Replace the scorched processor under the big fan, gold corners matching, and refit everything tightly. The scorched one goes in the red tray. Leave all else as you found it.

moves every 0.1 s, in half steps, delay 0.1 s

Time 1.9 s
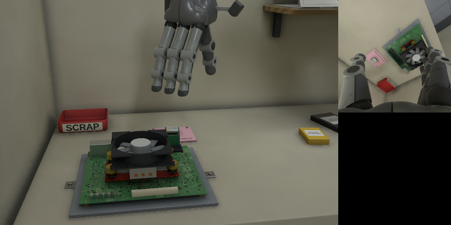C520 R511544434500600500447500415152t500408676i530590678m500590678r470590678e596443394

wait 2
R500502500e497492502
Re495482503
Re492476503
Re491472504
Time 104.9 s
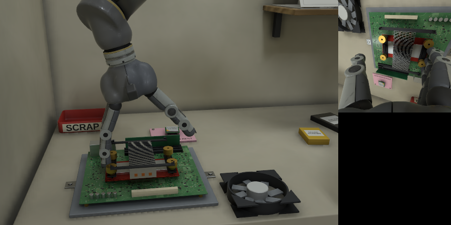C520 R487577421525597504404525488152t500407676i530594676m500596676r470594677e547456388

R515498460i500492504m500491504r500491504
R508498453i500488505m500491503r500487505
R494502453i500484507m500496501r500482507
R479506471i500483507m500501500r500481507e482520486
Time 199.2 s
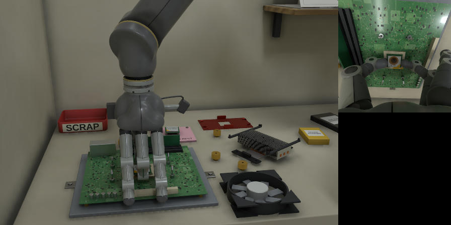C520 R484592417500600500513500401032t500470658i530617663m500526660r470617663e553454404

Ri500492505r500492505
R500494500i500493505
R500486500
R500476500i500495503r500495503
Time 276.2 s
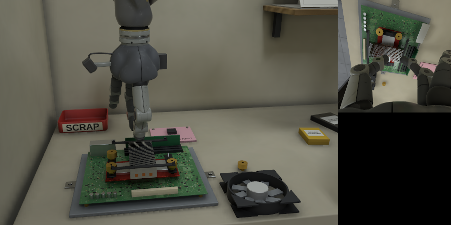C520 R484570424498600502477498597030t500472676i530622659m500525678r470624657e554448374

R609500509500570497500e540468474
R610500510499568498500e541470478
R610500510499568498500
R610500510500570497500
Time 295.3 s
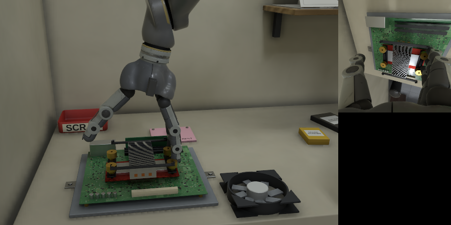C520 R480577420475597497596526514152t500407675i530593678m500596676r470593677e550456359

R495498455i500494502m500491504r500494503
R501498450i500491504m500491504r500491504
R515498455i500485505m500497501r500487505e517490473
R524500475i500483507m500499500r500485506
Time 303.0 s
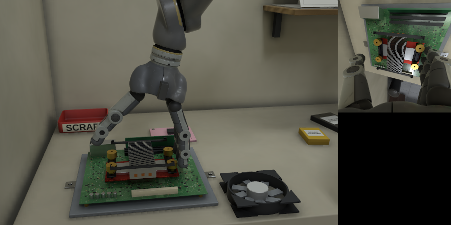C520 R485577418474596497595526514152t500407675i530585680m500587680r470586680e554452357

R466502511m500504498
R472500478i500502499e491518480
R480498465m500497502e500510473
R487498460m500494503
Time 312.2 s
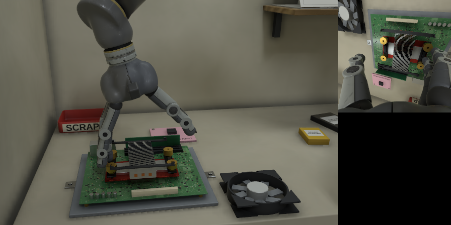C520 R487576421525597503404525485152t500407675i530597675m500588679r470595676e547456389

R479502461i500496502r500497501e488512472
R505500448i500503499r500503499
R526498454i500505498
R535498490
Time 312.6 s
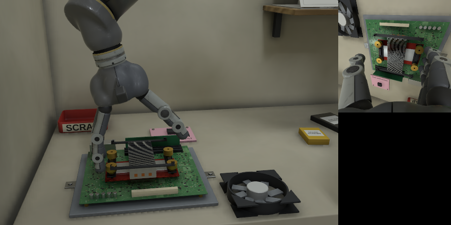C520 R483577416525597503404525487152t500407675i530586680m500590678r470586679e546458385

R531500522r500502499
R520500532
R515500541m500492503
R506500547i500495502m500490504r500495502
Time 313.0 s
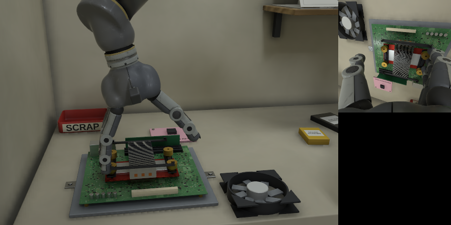C520 R489576414525597503404525485152t500407675i530595676m500598675r470595676e549454385

R497500551i500492504m500489505r500492504
R486500546i500487506r500488505
R478502528i500484507m500500501r500486506
R473502490i500487506m500501500r500489505
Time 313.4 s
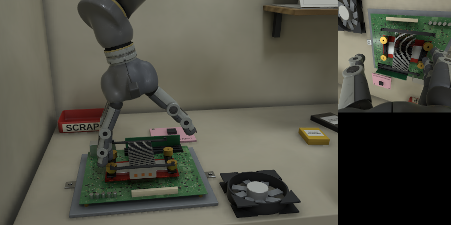C520 R487576421524597503404524485152t500407675i530596676m500589679r470595676e547456388

R479502461i500496502r500498502
R505500448i500503499m500501499r500503499
R526500454r500504498
R534498488i500504498r500503498
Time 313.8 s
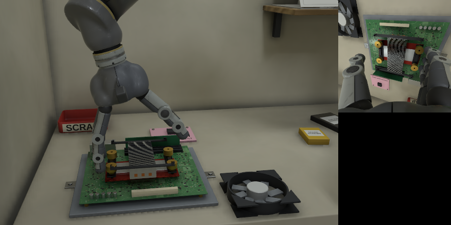C520 R484577415525597503404526487152t500407675i530586680m500590679r470587680e546458385

R531498522
R522500534m500495502
R515500541m500492504
R506500547m500489505
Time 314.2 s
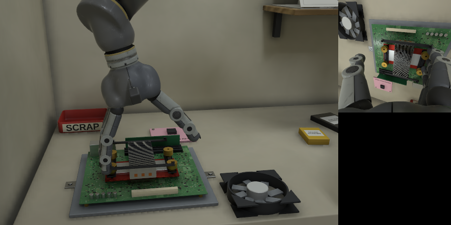C520 R489577414525597503404525485152t500407675i530594677m500598674r470594676e549454385

R497498551i500493503m500488505r500493503
R486498549i500488505m500492503r500489504
R477500531i500484507m500499500r500486506
R473504490i500487505m500502499r500489504
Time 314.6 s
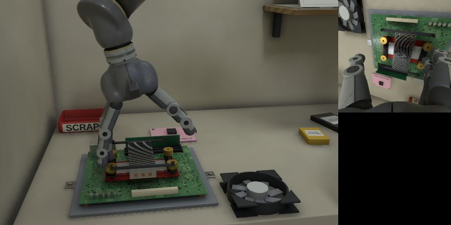C520 R487576421525597503404525485152t500407675i530597675m500588679r470595676e547456389

R481502462i500496502r500497502
R503500449i500502499r500503499
R526500454i500505499
R535500487i500504499m500501500e517478483
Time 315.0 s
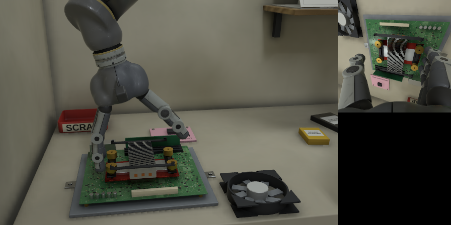C520 R484577415525597503404526487152t500407675i530587680m500590678r470587679e546458386

R531498522i500502499r500502499
R522500534m500496502
R515500541m500492503r500498501
R505498545i500495502m500489504r500495502
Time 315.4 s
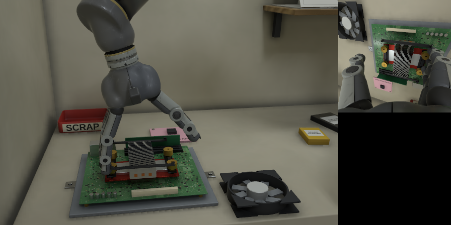C520 R489577414525597503404525485152t500407675i530595676m500598675r470595676e549454384

R497498551i500492503m500488505r500492503
R485498548i500487506r500489505
R477500531i500483507m500500501r500486506
R473502490i500487506m500502500r500489505
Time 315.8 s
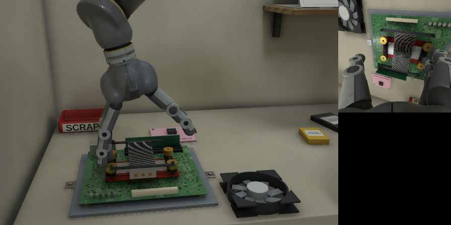C520 R487576421525597503404525485152t500407675i530596675m500588679r470595676e547457388

R479502461i500495502m500501500r500497502
R505500448i500503499r500503499
R526500454i500505498
R534498488500500500500
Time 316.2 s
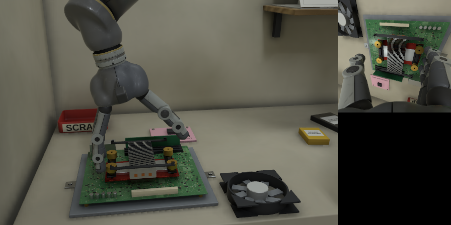C520 R484577415525597503404526487152t500407675i530586680m500590679r470587680e546458385

R531498522r500502499
R522500534m500496501
R515500541m500492503
R506500547m500489504r500495502
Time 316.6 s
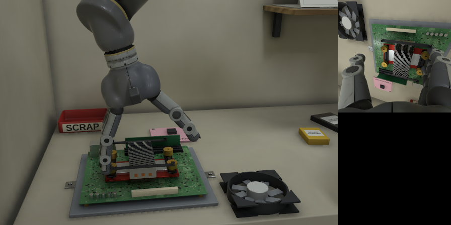C520 R489577414525597503404525485152t500407675i530595676m500598675r470594676e549454385

R499500550i500492503m500488504r500493503
R486498546i500487506m500493503r500489505
R476500532i500483507m500501500r500486506
R473502490i500486506r500489505
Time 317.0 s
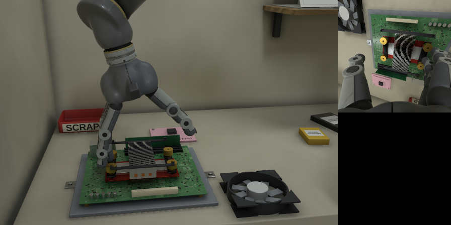C520 R487576421525597503404525484152t500407675i530597675m500587679r470596676e547457388

R477502465i500496502m500502500r500497501
R487500468i500503499r500502499
R496500488i500505498r500504498
R500500500
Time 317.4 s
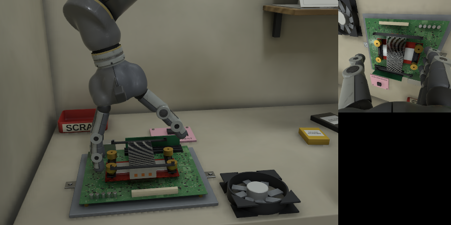C520 R482577417525597503404526487152t500407675i530586680m500591678r470587680e545460386

Rr500502499
R502498496
R516500481r500501500
R532500470
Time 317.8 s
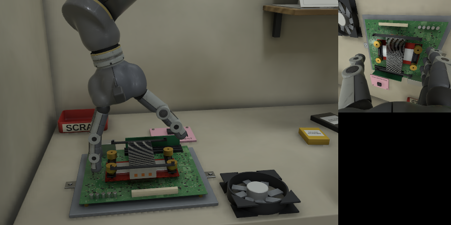C520 R482577416525597503404526487152t500407675i530590678m500591678r470590678e545459386

R537500491
R531498522
R520500535m500495502
R513500540m500492503
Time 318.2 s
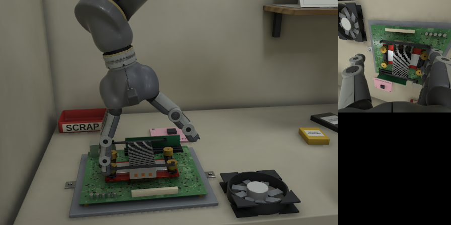C520 R488577414525597503404525486152t500407675i530592677m500597676r470593677e549454385

R507498544i500495502m500489503r500495502
R499500550i500491504m500489504r500492503e489514508
R486500549i500487506r500489505
R476500529i500483507m500501500r500486506
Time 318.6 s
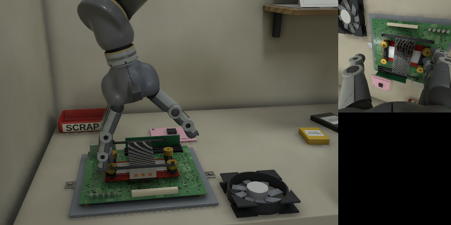C520 R487577419524597503405524483152t500407675i530602673m500588678r470600674e548455387

R473502490i500486505m500502499r500489504
R479502461i500495502m500502500r500497501
R503502446i500503499r500503499
R528500453i500505498m500501500
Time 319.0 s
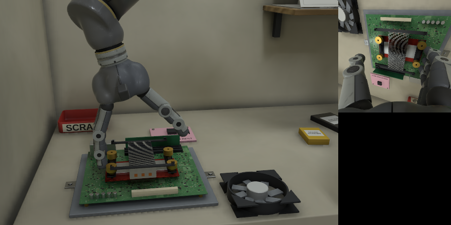C520 R483577418525597503404525487152t500407675i530585680m500590678r470586680e545459386

R536498489
R531498522i500503499r500502499
R519500533m500495502
R515500541m500491504
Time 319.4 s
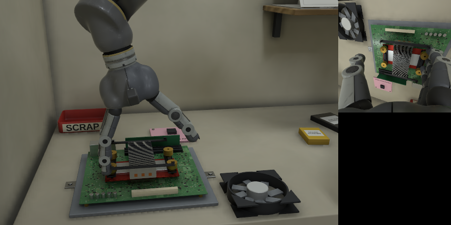C520 R488577413525597503404525486152t500407675i530592677m500597675r470592677e548455384

R506500547i500496502m500489505r500496502
R497500551i500492504m500488505r500492504
R485500548i500487506r500489505
R477500531i500483508m500500499r500486506
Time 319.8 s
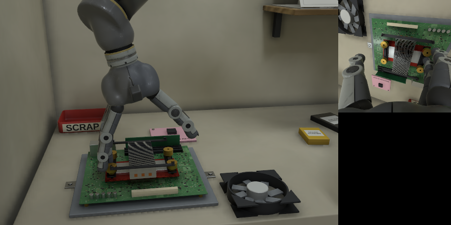C520 R487577418524597503405525483152t500407675i530602673m500589679r470600674e548456387

R473502490i500486505m500502499r500489504
R481500462i500495502m500502499r500497501
R505500448i500503499r500503499
R526500454i500505498
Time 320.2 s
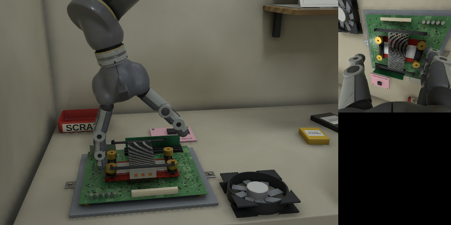C520 R483577418525597503404526487152t500407675i530585680m500589678r470586680e545459387

R534500488
R531498522r500502499
R522500534m500496502
R515500541m500492504
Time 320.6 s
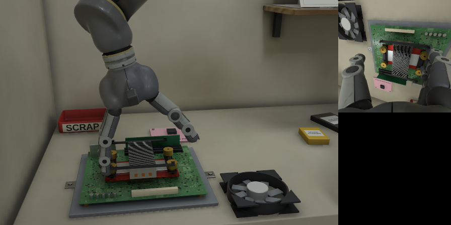C520 R488577413525597503404525486152t500407675i530592678m500597675r470592677e548454384

R506498547m500489505r500495502
R496498549i500492503m500488505
R486498549i500487505m500492503r500489504
R477500533i500484507m500500499r500487506
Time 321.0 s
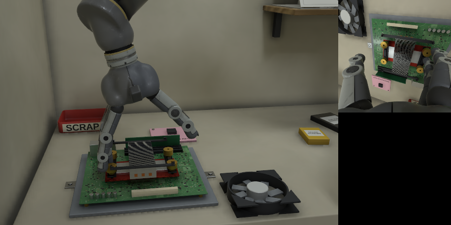C520 R487577418525597503405525483152t500407675i530601673m500589679r470599674e548456387

R474502491i500486506m500502499r500489505
R481502462i500495502m500502499r500497501
R505500448i500502499r500502499e503492466
R526500454i500505498m500501500r500504498
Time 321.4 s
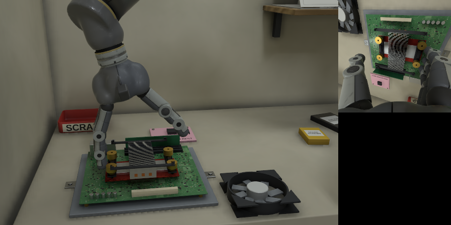C520 R483577418525597503404526487152t500407675i530585680m500589678r470586680e545459387

R534500488
R531498522r500502499
R520500532m500496502
R513500540i500498501m500492503
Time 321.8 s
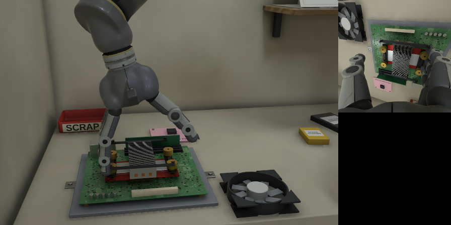C520 R488577414525597503404525486152t500407675i530593677m500597675r470593677e548455384

R505498545i500495502m500490504r500495502
R497498551i500492504m500488505r500493504
R486500546i500487506m500493503r500489505
R477500531i500484507m500500501r500486506
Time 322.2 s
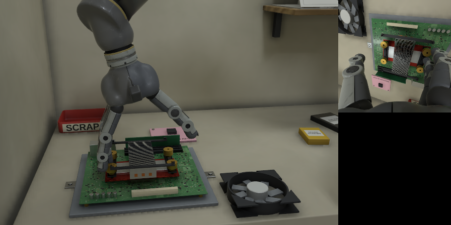C520 R487577418525597503405525483152t500407675i530601673m500589678r470599674e548456387

R473502490i500486506m500502500r500489505
R479502461i500495502m500501500r500497502
R505500448i500502499m500501499r500503499
R526500454i500505498
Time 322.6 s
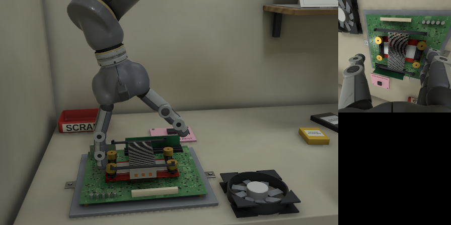C520 R483577418525597503404526487152t500407675i530585680m500590679r470586680e545459387

R534500488r500504498
R531498522
R522500534m500496502
R515500541m500492503
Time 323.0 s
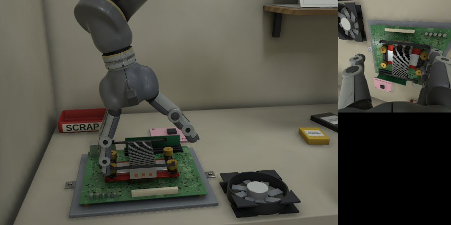C520 R488577413525597503404525486152t500407675i530592678m500597675r470593677e548455384

R506498547m500489505r500495502
R496498549i500492503m500488505r500493502
R486498549i500488505m500491504r500489504
R477500533i500484507m500499501r500487506
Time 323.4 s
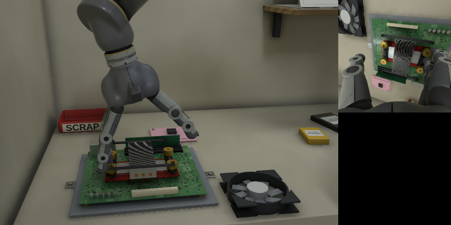C520 R487577418525597503405525482152t500407675i530601673m500590678r470599674e548456387

R474502491i500486505m500502499r500489504
R481500462i500495502m500502499r500497501
R505500448i500502499r500502499
R526500454i500505499r500505499e516478467
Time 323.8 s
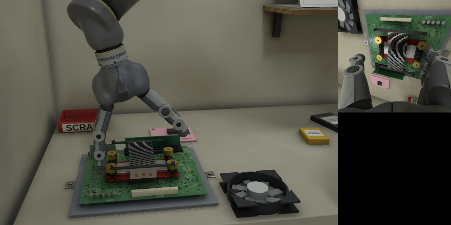C520 R483577418525597503404526487152t500407675i530585680m500589679r470585680e545459387

R534500488i500504499r500504499
R529498521
R522500534m500496502
R515500541m500492503
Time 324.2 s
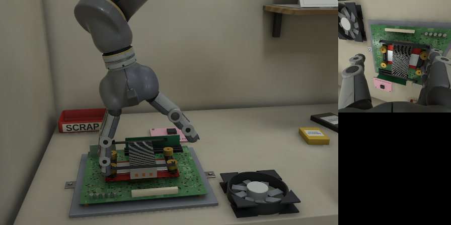C520 R488577414525597503404525487152t500407675i530592678m500597675r470593677e548455384

R505498545m500490504r500495502
R497498551i500491503m500488505r500492503
R485498548i500487505r500489504
R477500531i500483507m500500501r500486506
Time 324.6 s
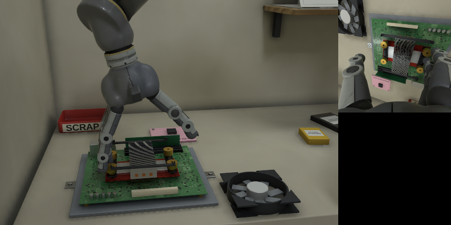C520 R487577418525597503405525483152t500407675i530602673m500590678r470599674e548456387

R476502490i500487505m500502499r500489504
R477502465i500495502r500497502
R487502468i500503499r500503499
R495500486i500505499
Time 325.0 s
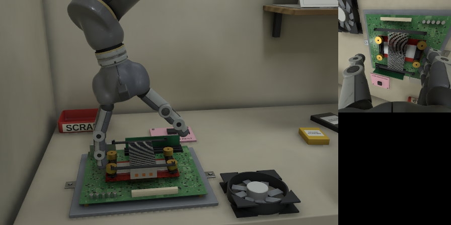C520 R483577418525597503404526487152t500407675i530585680m500590678r470585680e545460387

Rm500501500r500504499
Rr500502499
R502500496
R518500480
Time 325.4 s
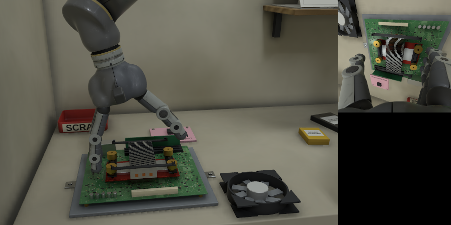C520 R482577416525597503404526487152t500407675i530590679m500591678r470590678e544460386

R532498470
R536498492
R531500522
R521500534m500495502
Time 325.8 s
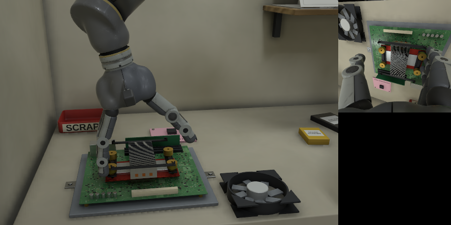C520 R487577413525597504404525487152t500407675i530590679m500595676r470590678e548455384

R513500540i500498500m500492503
R505500545i500495502m500489505r500495503
R497498551i500492503m500488505r500493504
R487498548i500487505r500489505
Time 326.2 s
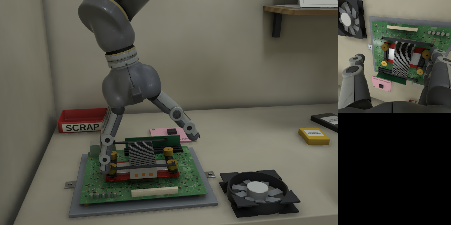C520 R488577416525597503405525482152t500407675i530600674m500594677r470598675e548455386

R477502531i500483507m500499500r500486506
R473504490i500487505m500502499r500489504
R481502462i500495502r500497501
R505500448i500503500r500502499
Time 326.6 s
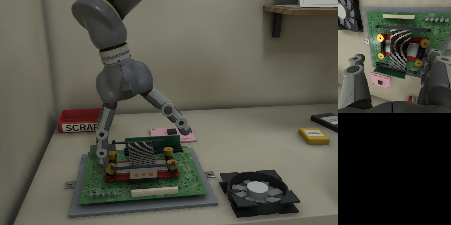C520 R484577421525597503404525486152t500407675i530587679m500589679r470587680e545459388

R526500454i500504499r500504499
R534500488i500504499r500504499
R531500522r500503499
R522500534i500501499r500501499
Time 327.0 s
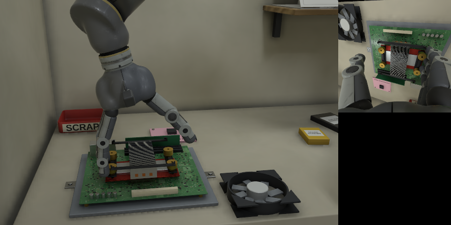C520 R487577413525597504404525487152t500407675i530589679m500594676r470590679e548455384

R515500541m500493503
R505498545i500495502m500490505r500495502
R497498548i500491503m500489505r500492503e489514508
R486498549i500487505m500491503r500489504
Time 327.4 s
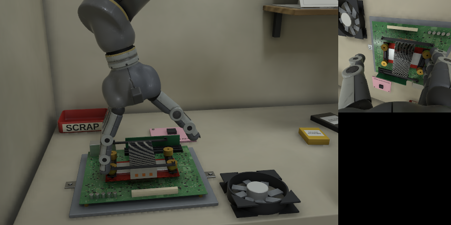C520 R488577416525597503405525483152t500407675i530600674m500594677r470598675e548455386

R477500533i500484507m500496501r500486505
R474504491i500486506m500501500r500489505
R481502462i500493504m500502500r500497502
R505500448i500502499m500503499r500503499
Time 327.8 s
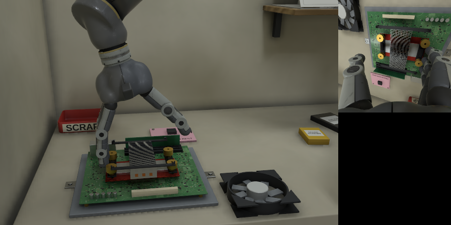C520 R484577421525597503404525486152t500407675i530587679m500587679r470587679e545459388

R526498454i500504498
R534498488i500505497r500504498
R531500522i500503499
R522500534r500501500
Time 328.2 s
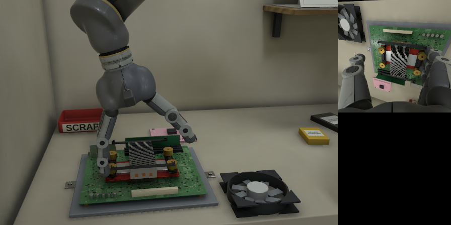C520 R487577413525597504404525487152t500407675i530589678m500594677r470589678e548456383

R513500540m500492503
R505500545m500490504r500495502
R497500548i500491504m500489505r500493503
R486500549i500488506m500491504r500490505
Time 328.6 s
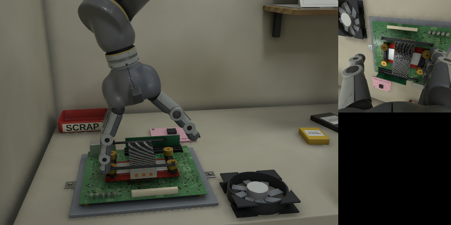C520 R488577416525597503405525483152t500407675i530599674m500594676r470598675e548455386

R477500536i500484507m500499501r500487506
R474502491i500486506m500502499r500489505
R479502463i500491503m500504498r500496501
R505502448i500501499r500502499
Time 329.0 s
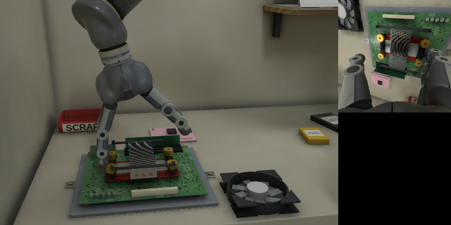C520 R484577421525597503404525486152t500407675i530587680m500588679r470587680e545459388

R526500454i500504498r500504498
R535498487i500506497
R531498522i500504498
R520500535i500502499m500495502
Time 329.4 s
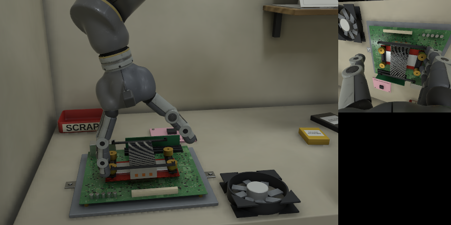C520 R487577413525597504404525487152t500407675i530588679m500595676r470589679e548455384

R513500540i500499501m500492504r500499501
R506498547i500496502m500489505r500497501
R497498551i500493504m500487506r500495503
R484500553i500489505m500488505r500492503
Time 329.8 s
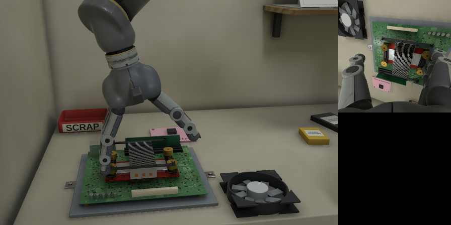C520 R489577415525597503405525482152t500407675i530598674m500596675r470597676e548455386

R476500539i500485507m500493503r500488505
R475502493i500486506m500499500r500489504
R481500462m500501500r500497501e490512473
R503500449i500501499m500503498r500502499
